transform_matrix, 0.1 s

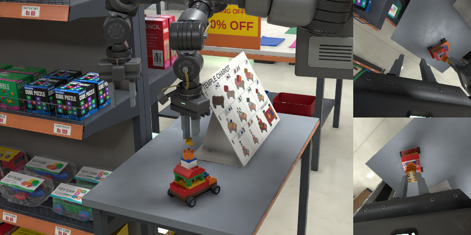R 416 106 189, 0 0 -100, 88 -47 0, 25. L 599 140 288, 0 0 -100, -96 -29 0, 43. Base. Camera -15 1354 788, 33 -87 -38, -94 -34 -4
right matrix: 0.468 0.884 0.001 0.416 0.884 -0.468 -0.003 0.106 -0.002 0.002 -1.000 0.189; gripper: 0.025
left matrix: 0.287 -0.958 0.000 0.599 -0.958 -0.287 -0.002 0.140 0.002 0.000 -1.000 0.288; gripper: 0.043
base: 0.000 0.000 0.000

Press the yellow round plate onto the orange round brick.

right matrix: 0.482 0.876 -0.001 0.421 0.876 -0.482 -0.001 0.114 -0.001 0.000 -1.000 0.182; gripper: 0.000
left matrix: 0.287 -0.958 0.000 0.599 -0.958 -0.287 -0.001 0.140 0.001 0.000 -1.000 0.288
